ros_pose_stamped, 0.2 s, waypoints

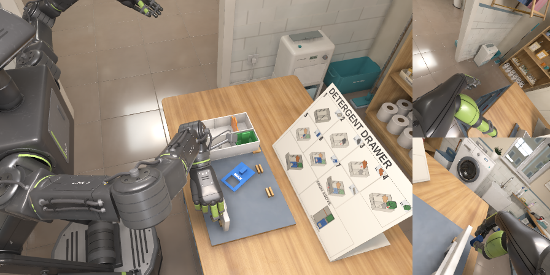R 463 -278 99, 0 -22 -97, 5 -97 22, 10, tips 16 34 124, 24 57 126, 7 60 125, -10 41 57, -21 41 52. L 430 430 308, 61 -59 -52, -43 -80 40, 96, tips 15 12 123, 21 -106 124, 4 -106 125, -13 -107 122, -28 -104 102. Base. Camera 348 -645 892, 16 61 -78, 97 -25 0
right_pose: {position: {x: 0.4635, y: -0.2781, z: 0.0993}, orientation: {x: 0.993, y: 0.023, z: -0.002, w: 0.112}}
right_gripper: {position: 0.0100}
right_thumb: {thumb_x: 0.0155, thumb_y: 0.0336, thumb_z: 0.1241}
right_index: {index_x: 0.0243, index_y: 0.0573, index_z: 0.1256}
right_middle: {middle_x: 0.0066, middle_y: 0.0599, middle_z: 0.1250}
right_ring: {ring_x: -0.0100, ring_y: 0.0405, ring_z: 0.0573}
right_little: {little_x: -0.0214, little_y: 0.0407, little_z: 0.0522}
left_pose: {position: {x: 0.4302, y: 0.4305, z: 0.3076}, orientation: {x: 0.864, y: -0.119, z: 0.396, w: 0.289}}
left_gripper: {position: 0.0960}
left_thumb: {thumb_x: 0.0151, thumb_y: 0.0120, thumb_z: 0.1231}
left_index: {index_x: 0.0211, index_y: -0.1057, index_z: 0.1242}
left_middle: {middle_x: 0.0040, middle_y: -0.1062, middle_z: 0.1253}
left_ring: {ring_x: -0.0125, ring_y: -0.1069, ring_z: 0.1215}
left_little: {little_x: -0.0281, little_y: -0.1044, little_z: 0.1022}
base: {forward: 0.0000, left: 0.0000, turn_left: 0.000}

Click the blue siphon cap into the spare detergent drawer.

right_pose: {position: {x: 0.4733, y: -0.2496, z: 0.1303}, orientation: {x: 0.987, y: 0.113, z: 0.007, w: 0.112}}
right_gripper: {position: 0.0000}
right_thumb: {thumb_x: 0.0168, thumb_y: 0.0452, thumb_z: 0.1204}
right_index: {index_x: 0.0221, index_y: 0.0504, index_z: 0.1231}
right_middle: {middle_x: 0.0063, middle_y: 0.0541, middle_z: 0.1226}
right_ring: {ring_x: -0.0102, ring_y: 0.0412, ring_z: 0.0567}
right_little: {little_x: -0.0211, little_y: 0.0411, little_z: 0.0517}
left_pose: {position: {x: 0.4300, y: 0.4308, z: 0.3078}, orientation: {x: 0.863, y: -0.120, z: 0.397, w: 0.288}}
